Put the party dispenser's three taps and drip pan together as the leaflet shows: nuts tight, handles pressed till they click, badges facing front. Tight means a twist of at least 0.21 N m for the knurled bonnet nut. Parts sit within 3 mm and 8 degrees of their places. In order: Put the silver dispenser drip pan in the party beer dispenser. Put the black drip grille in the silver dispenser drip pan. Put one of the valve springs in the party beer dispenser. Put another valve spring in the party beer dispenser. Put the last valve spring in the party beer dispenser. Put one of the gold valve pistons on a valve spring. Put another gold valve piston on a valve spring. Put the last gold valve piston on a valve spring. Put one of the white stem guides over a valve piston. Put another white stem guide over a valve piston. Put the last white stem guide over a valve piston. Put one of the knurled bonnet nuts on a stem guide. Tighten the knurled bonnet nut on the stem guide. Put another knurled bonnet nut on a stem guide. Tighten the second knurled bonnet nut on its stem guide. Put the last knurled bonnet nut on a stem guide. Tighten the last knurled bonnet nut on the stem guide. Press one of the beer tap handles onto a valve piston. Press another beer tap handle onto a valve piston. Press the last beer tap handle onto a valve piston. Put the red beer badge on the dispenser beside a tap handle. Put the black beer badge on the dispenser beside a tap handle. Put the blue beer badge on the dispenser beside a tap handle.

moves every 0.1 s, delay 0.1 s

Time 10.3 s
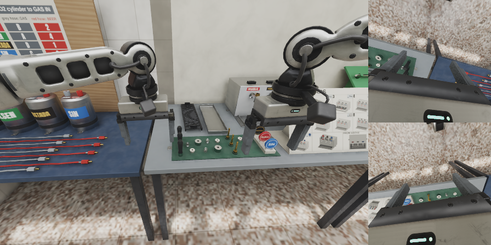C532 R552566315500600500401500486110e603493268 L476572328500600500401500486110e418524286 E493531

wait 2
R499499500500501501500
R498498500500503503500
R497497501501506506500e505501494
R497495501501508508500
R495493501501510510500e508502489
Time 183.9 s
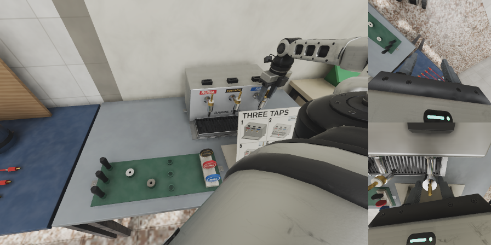C547 R591609381500600500593500538041e599534313 L394555222500600500426500432061e395527154 E458547

R500499500500496500500
R500499500500478500500
R500500500500458500500
R500500500500448500500
R500500500500446500500
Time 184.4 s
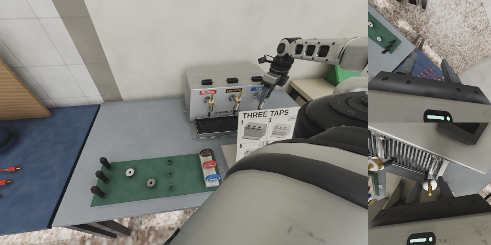C547 R591608381500600500569500573041e599534313 L394555222500600500426500432061e395527155 E458547

R500500500500445500500
R500500500500446500500
R500500500500446500500
R500500500500446500500
R500500500500446500500
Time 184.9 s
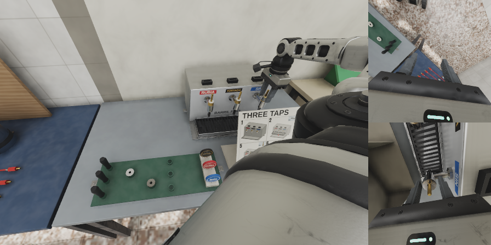C547 R591608381500600500474500597041e599533313 L394555222500600500426500432061e395527155 E458547

R501500500500446500500
R501500500500446500500e500504500 Le499500500
R500500500500446500500
R499500501500446500500
R500501500499446500500
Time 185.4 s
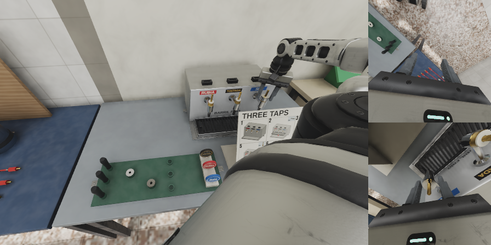C547 R591609382500600500404500529041e600534312 L394555222500600500426500432061e395527155 E458547

R500500500499446500500
R500500500500445500500
R500500500500445500500
R500500500500446500500
R500500500500446500500
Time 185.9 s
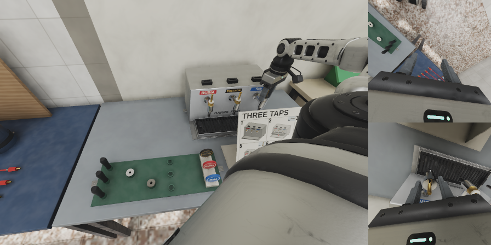C547 R591609382500600500426500433041e599534313 L394555222500600500426500432061e395527155 E458547

R500500500500446500500
R500500500500446500500
R500500500500446500500
R500500500500446500500
R500500500500446500500e501503499
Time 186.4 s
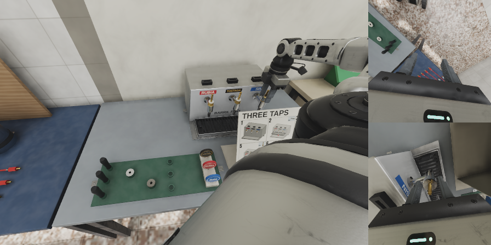C547 R591609382500600500518500402041e599534313 L394555222500600500426500432061e395527155 E458547

R500500500500446500500 Le501497499
R500499500500446500500e501501500
R500500500500446500500
R500501500500449500500
R500500500500468500500
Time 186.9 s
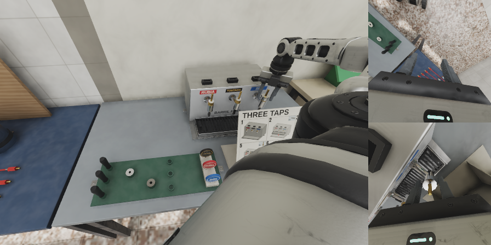C547 R591608381500600500593500463041e600534312 L394555222500600500426500432061e395527154 E458547

hold
hold
hold
R500500500500500500460
R500500500500500500460
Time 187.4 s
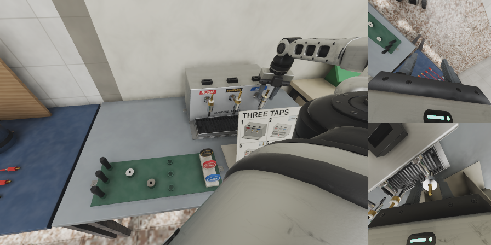C547 R591608381500600500598500481039e600534312 L394555222500600500426500432061e395527154 E458547

R500500500500500500468
hold
R500500500500512500500
R500500500500534500500
R500500500500549500500
R500500500500553500500
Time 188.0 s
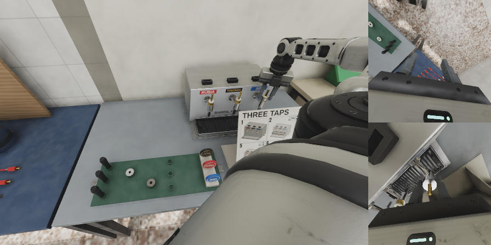C547 R592608381500600500591500458032e600534312 L394555222500600500426500432061e395527154 E458547

R500500500500554500500
R500500500500554500500
R500500501500554500500
R500500501500554500500e501503499 Le499500500
R500500501500554500500
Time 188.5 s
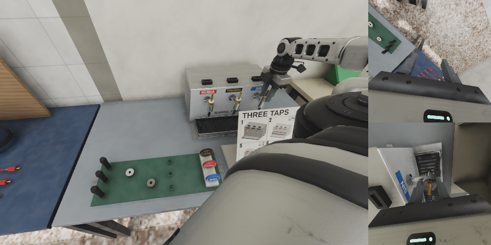C547 R592608381500600500513500401032e599533313 L394555222500600500426500432061e395527154 E458547

R499500501501554500500
R500500501500554500500
R500500501500554500500
R500500501500554500500
R500500501500554500500
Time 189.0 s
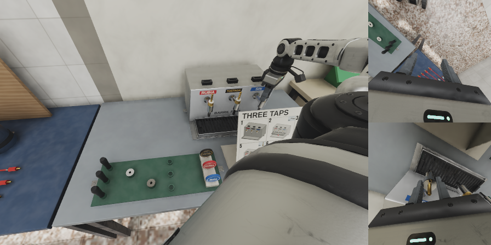C547 R592609381500600500423500436032e599534313 L394555222500600500426500432061e395527155 E458547

R500500501500554499500
R500500501500554499500
R500500501501554499500
R500500501501554499500
R500500501500554500500
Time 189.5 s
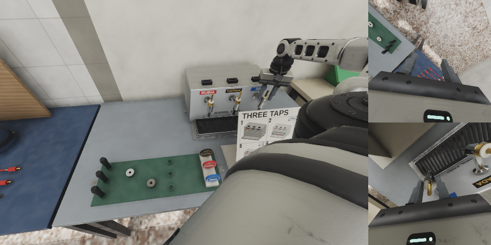C547 R591609381500600500405500532032e599534313 L394555222500600500426500432061e395527155 E458547

R500500501500554500500
R500500501500554500500e501502500
R500500501500554500500
R500500501500554500500
R500500501500555499500
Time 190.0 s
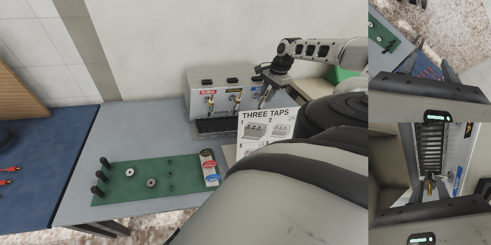C547 R591608381500600500477500597032e599534313 L394555222500600500426500432061e395527155 E458547

R500500501500547499500
R500500501500532500500
R501500501500523500500
R501500500500520500500
R500500501500519500500
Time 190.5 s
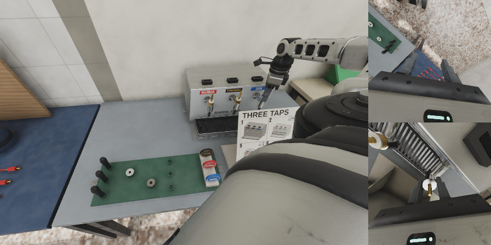C547 R592609381500600500548500587032e599533313 L394555222500600500426500432061e395527155 E458547

R500500501500518500500
R500500501501519500500
R500500501501520500500
R501500500500516500500
hold
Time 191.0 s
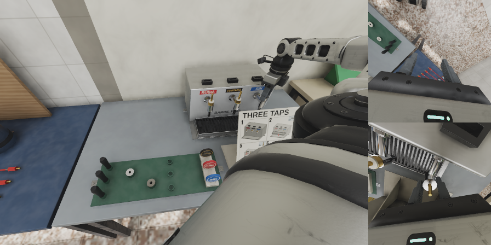C547 R591609382500600500575500566033e599533313 L394555222500600500426500432061e395527155 E458547

hold
hold
R500500500500508500500
R500500500500515500500
R500500500500518500500
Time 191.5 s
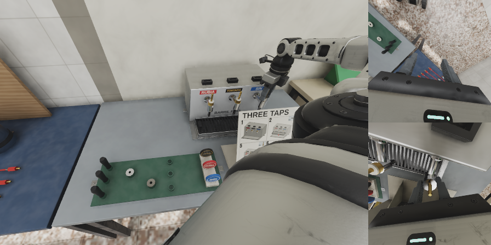C547 R591609382500600500582500558032e599533313 L394555222500600500426500432061e395527155 E458547

R500500500500516500500
R500500500500510500500
hold
hold
R500500500500501500512
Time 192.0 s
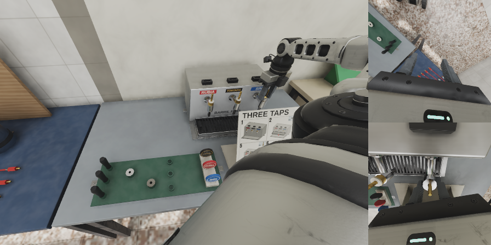C547 R591609381500600500592500539031e599533313 L394555222500600500426500432061e395527155 E458547

hold
hold
hold
R500500500500498500500
R500500500500485500500
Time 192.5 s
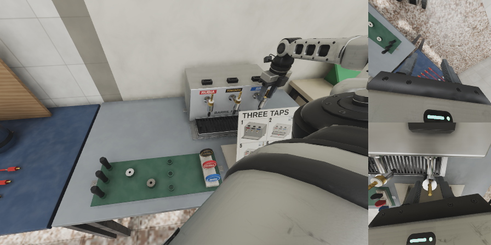C547 R591609381500600500592500539043e599533313 L394555222500600500426500432061e395527155 E458547

R500500500500470500500
R500500500500463500500
R500500500500462500500
R500500500500463500500
R500498500500465500500
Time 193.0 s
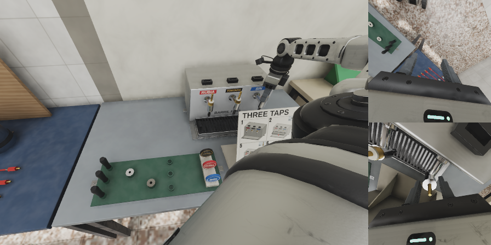C547 R591609381500600500556500583043e599533313 L394555222500600500426500432061e395527155 E458547

R500488500500478500500
R499476500
R494464497
R486459494500499500500
R477470489500493500500
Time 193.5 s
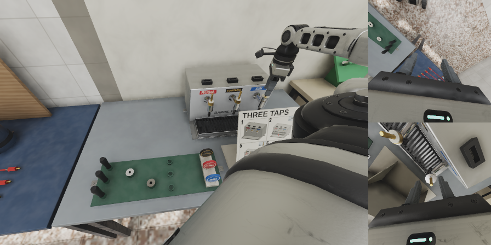C547 R589596381500600500532500595043e601531311 L394555222500600500426500432061e395527155 E458547

R469487486499486500500e504501495
R462498483499482500500
R455504480500481500500
R453507478500482500500
R451508478500482501500
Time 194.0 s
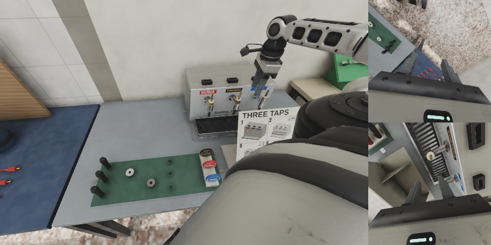C547 R570592371501600501504499600043e603530307 L394555222500600500426500432061e395527155 E458547

R451510478499481501500
R451511478499481500500
R452513478500482500500
R453514478500482501500
R453516478499481501500
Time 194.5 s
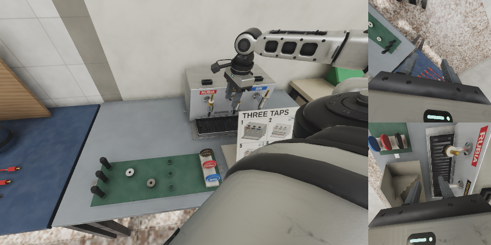C547 R544598359500600501469500595043e600532312 L394555222500600500426500432061e395527155 E458547

R453518479499481500500
R453519479500482500500
R454519479500482500500
R454520478500481500500
R454520478500481501500e467515522
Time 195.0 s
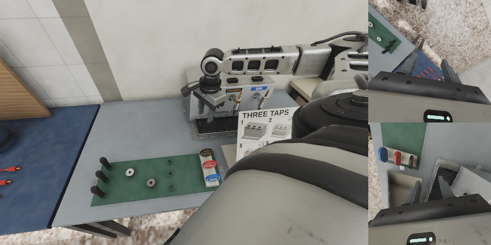C547 R519608347501600500438500579043e588540324 L394555222500600500426500432061e395527155 E458547

R454519479500482501500e465516520
R454519480500482500500e460518519
R454520479500481500500
R454519479500481501500
R454520479500482500500
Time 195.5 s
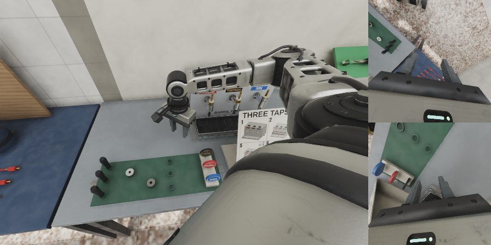C547 R493618334500600500414500552043e567549334 L394554222500600500426500432061e395527155 E458547

R454520479500482500500
R454520479500481501500
R454519479500481501503
R454519479500482500500e451513495
R454520479500482500500e451511491
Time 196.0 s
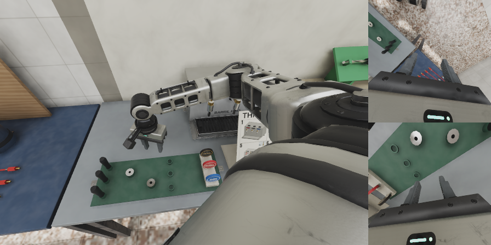C547 R468629322500600500402500519046e541560336 L394554222500600500426500432061e395527155 E458547

R455519479500482501500e453510488
R458518480500483501500
R466514485500486501500
R476510489500490500500
R488505494500495500500
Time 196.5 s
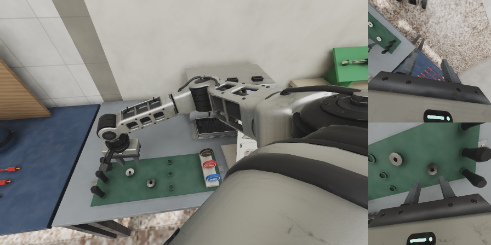C547 R447639312500600500401500489046e516566329 L394555222500600500426500432061e395527155 E458547

R496501498
hold
hold
R501507497
R501515494
R501520494
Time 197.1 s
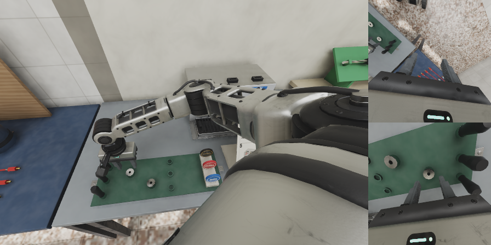C547 R445642310500600500401500486046e513567327 L394555222500600500426500432061e395527155 E458547

R501521495
R501519497
R500516499
hold
R500503500
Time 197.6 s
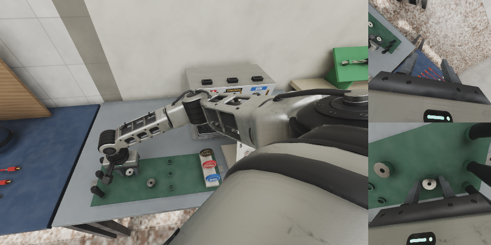C547 R446651308501600500401501486046e512572323 L394555222500600500426500432061e395527155 E458547

hold
R500500500500500500460
R500500500500500500460
R500500500500500501469
hold
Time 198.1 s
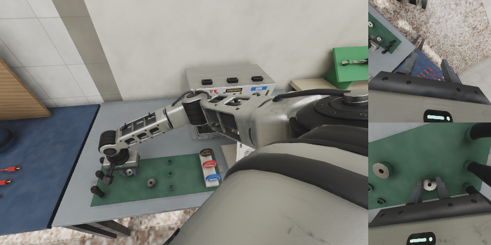C547 R445652308500600500401500486031e512572323 L394555222500600500426500432061e395527155 E458547

hold
hold
R501488501
R504476503
R517472510500498500500e518483517
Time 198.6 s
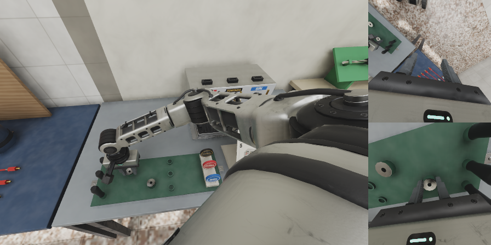C547 R446648309499600500401499486031e513572324 L394555222500600500426500432061e395527155 E458547

R532474518500497499500e531481521
R540477523500496499500e540481521
R542479524500496500500
R543480524500496500500
R544481525500496499500
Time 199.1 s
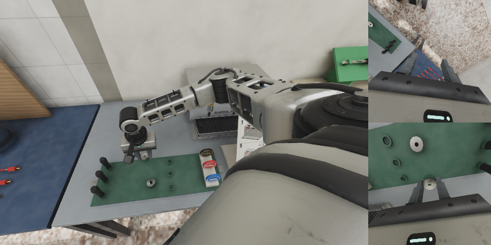C547 R464635320499600500402499480031e530562334 L394555222500600500426500432061e395527155 E458547

R543481525500496499500
R543480525499497499500
R543480525500497499500
R543480524500496500500
R543480524500496500500e543479492
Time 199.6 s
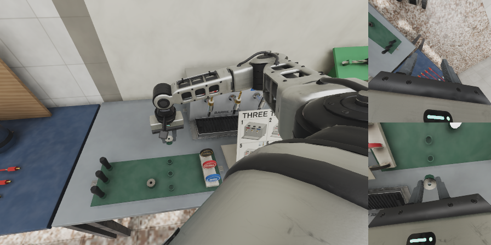C547 R488624334500600500404500473031e555553337 L394555222500600500426500432061e395527155 E458547

R543480525500496499500e539479490
R543481525500496499500
R543480525500496500500
R543480525500496500500
R543480525500497500500
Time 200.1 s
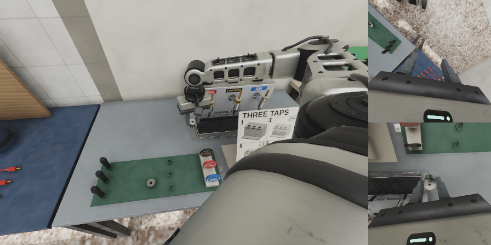C547 R511613348499600500406500466031e577543330 L394555222500600500426500432061e395527154 E458547

R543480524500497499500
R543480525500496499500
R543480525500496500500
R543480525500496500500
R544480524500496499500
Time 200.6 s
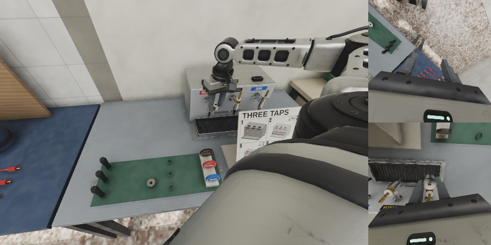C547 R534602362499600500409499460031e592537321 L394555222500600500426500432061e395527155 E458547

R543480524500496499500
R542481524500496500500
R539482523500497500500
R531486518500497499500
R522490512
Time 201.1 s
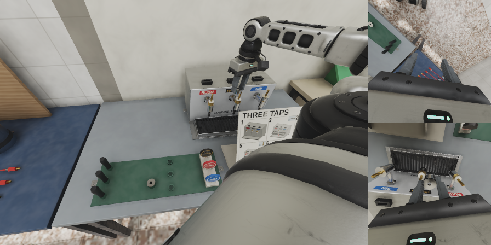C547 R556592375499600500411499453031e597534315 L394555222500600500426500432061e395527155 E458547

R511494507
R504498503501500500500
R500500500
hold
R500502500
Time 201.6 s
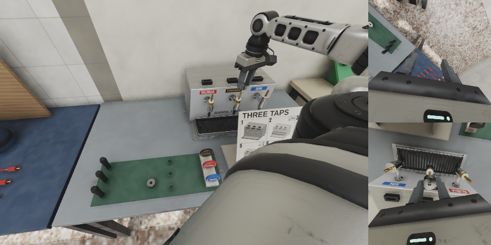C547 R561590377500600500412500452031e597534315 L394555222500600500426500432061e395527155 E458547

R500509500
R499517500
R499520500
R500519500
R500517500
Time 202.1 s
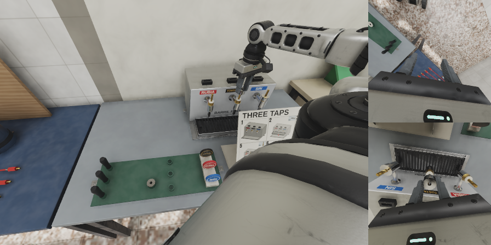C547 R561597377500600500412500452031e597534315 L394555222500600500426500432061e395527155 E458547

R500516500
R500514500
R500510500500497500500
R500506500500480500500
R500503501500468500500
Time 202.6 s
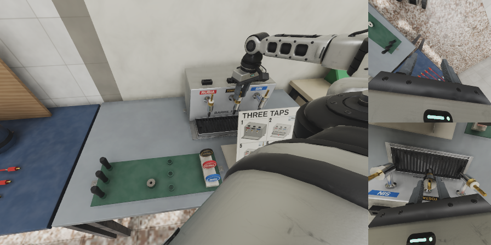C547 R561604377500600500415500447031e596535316 L394555222500600500426500432061e395527155 E458547

R499501501500494500500
R499501500500528500500
R499501499500545500500
R500501499500541500500
R501501499500508500500
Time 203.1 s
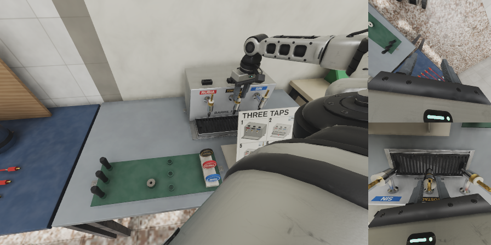C547 R560605377500600500405500470031e596535317 L394555222500600500426500432061e395527155 E458547

R501501499500472500500
R502501500500455500500
R501500501500458500500
R501500501500492500500
R501500501500528500500
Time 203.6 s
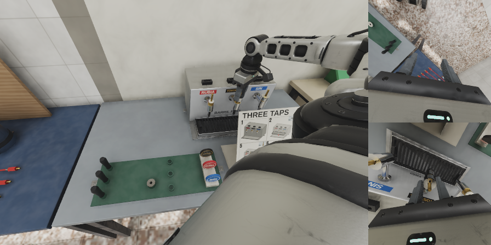C547 R561606377500600500428500430031e596534316 L394555222500600500426500432061e395527155 E458547

R500500501500545500500
R500500501500542499500
R499500500500508499500
R499500500500476500500
R500500500500476500500
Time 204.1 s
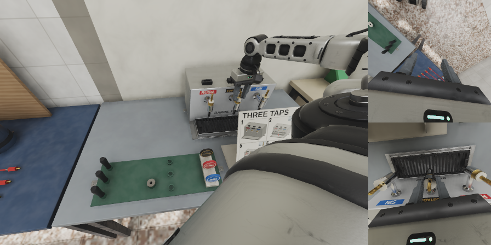C547 R560606377500600500406500466031e596535317 L394555222500600500426500432061e395527155 E458547

R501500500500490500500
hold
R500501500
hold
hold
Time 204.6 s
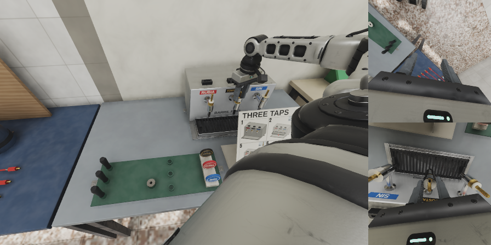C547 R561606377500600500412500452031e596534317 L394555222500600500426500432061e395527155 E458547

hold
R500502500
R500504500500504500500
R500503500501522500500
R500502500501543500500
R500502500500552500500
